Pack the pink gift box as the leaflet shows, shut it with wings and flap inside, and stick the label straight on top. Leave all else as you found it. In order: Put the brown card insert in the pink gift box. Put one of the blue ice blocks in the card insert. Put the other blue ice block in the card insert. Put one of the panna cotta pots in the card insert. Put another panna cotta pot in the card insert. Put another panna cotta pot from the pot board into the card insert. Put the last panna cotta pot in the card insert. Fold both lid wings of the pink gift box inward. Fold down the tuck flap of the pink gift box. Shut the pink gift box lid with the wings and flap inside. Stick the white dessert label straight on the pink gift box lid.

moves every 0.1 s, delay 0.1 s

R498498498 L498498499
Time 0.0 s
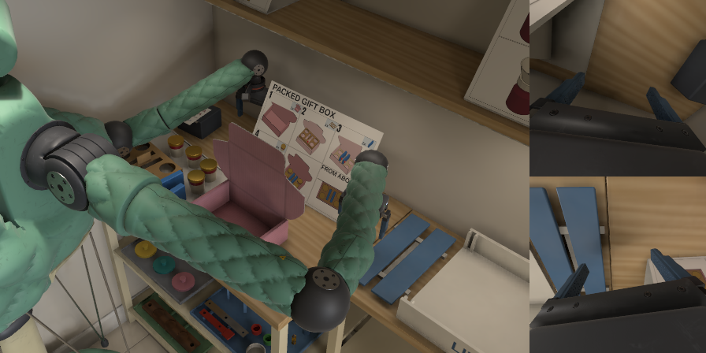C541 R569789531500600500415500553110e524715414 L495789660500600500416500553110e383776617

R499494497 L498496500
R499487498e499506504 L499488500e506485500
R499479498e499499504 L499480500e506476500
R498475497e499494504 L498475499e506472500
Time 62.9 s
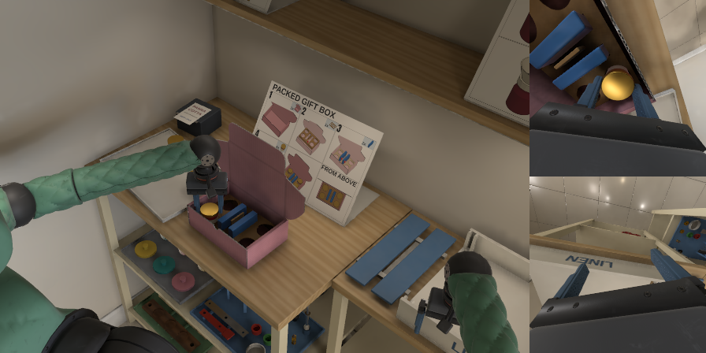C541 R602778435500600500407500536110e581706310 L463795554500600500400500500054e343750512

hold
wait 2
L499499499500500500510
L499499499500500500505
hold
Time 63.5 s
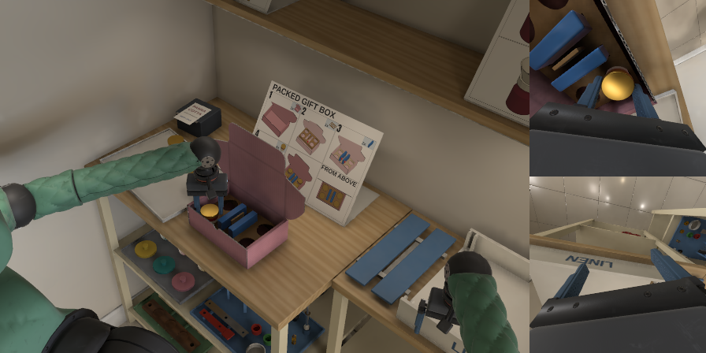C541 R602778435500600500407500536110e581706310 L463796554500600500400500500054e343751512

hold
L498492500
L498482500
L498474500501500500500
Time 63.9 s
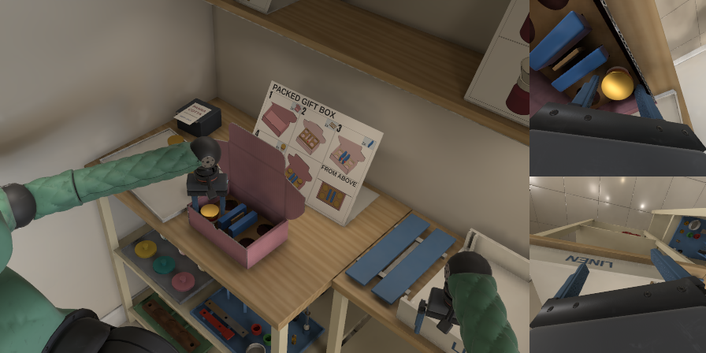C541 R602778435500600500407500536110e581706310 L463795554500600500400500500064e343750512

L498472500e507487507
L496474508504501500500
L492480522509504499500
L488486534513506499508
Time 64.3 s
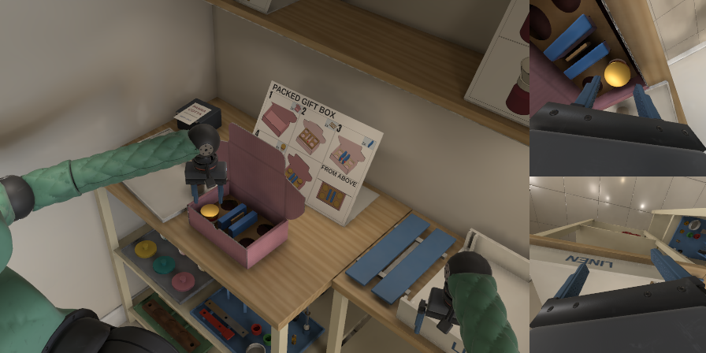C541 R602778435500600500407500536110e581706310 L463784555500600503400500501059e342745514

L485489541515508498500
L484490545517508498516
L484491546518508498500e487487505
L484492544518508498503e486489504
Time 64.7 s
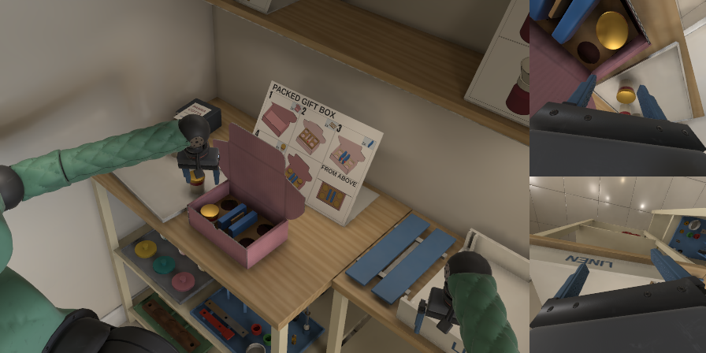C541 R602778435500600500407500536110e581706310 L458780570503598521401501510073e336740517

L484493540517508497500e486493502
L487499531513507498500e490498500
L490506522509505498500
L494511512505503499500
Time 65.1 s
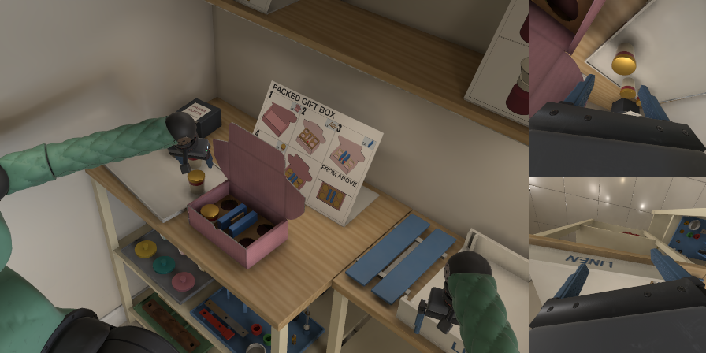C541 R602778435500600500407500536110e581706310 L452778590511589545403500523078e327736518

L497512504
L499509500
L499509498501500499500
L499506499
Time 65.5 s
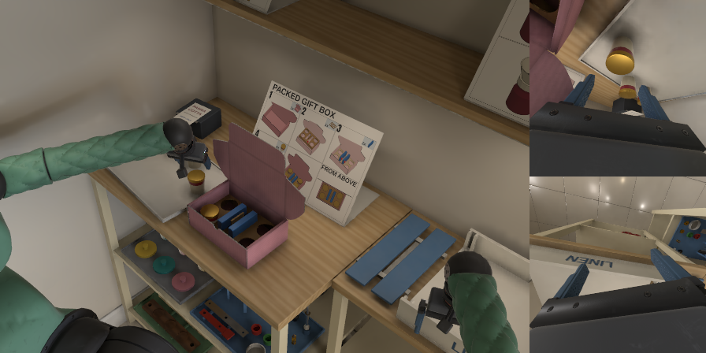C541 R602778435500600500407500536110e581706310 L450782593512587548403500526078e326738517

L498503499
hold
hold
hold
L500506499
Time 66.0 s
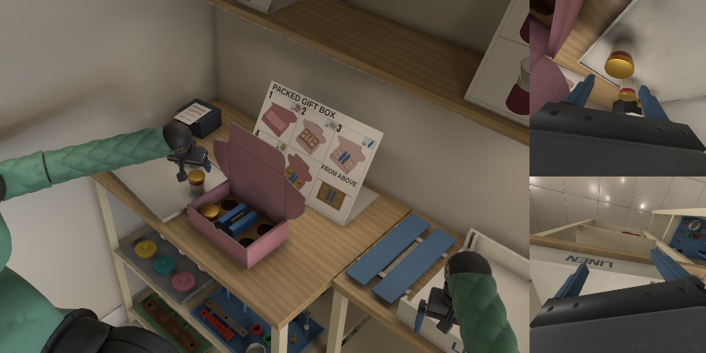C541 R602778435500600500407500536110e581706310 L450785593513586549403500526078e326739516

L500513499499500501500
L500515499
L499513500
L498513500
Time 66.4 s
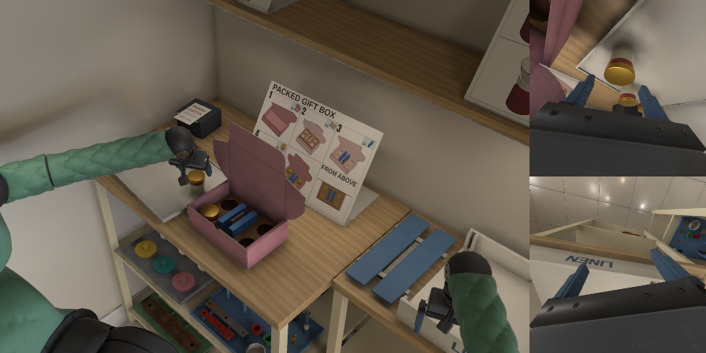C541 R602778435500600500407500536110e581706310 L451790593512587548403499526078e327741516

L498511499e508503499
L499506499
hold
hold
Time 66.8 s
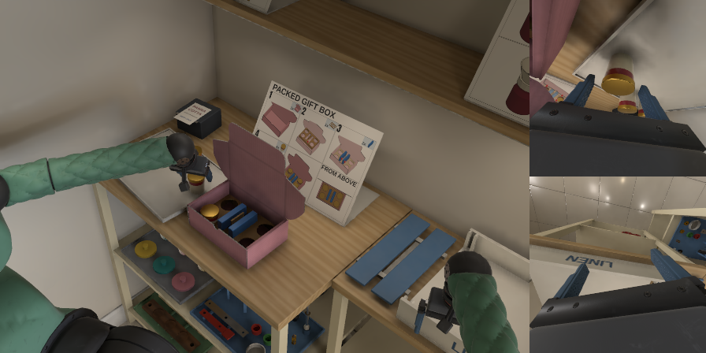C541 R602778435500600500407500536110e581706310 L451795593512587548403500526078e327742515

L498498499500500500460
L498498499500500500460
L498499500500500500460
L499499500500500500460
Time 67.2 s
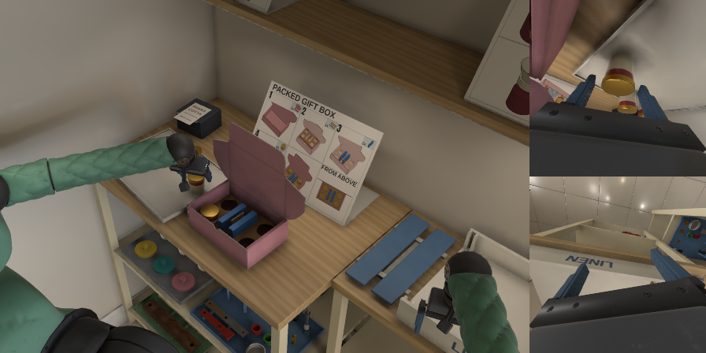C541 R602778435500600500407500536110e581706310 L451795593512587548403499526064e327742515

L499498499500500499460
L499499499500500499490
L499499499500500500490
L499499499500500500490
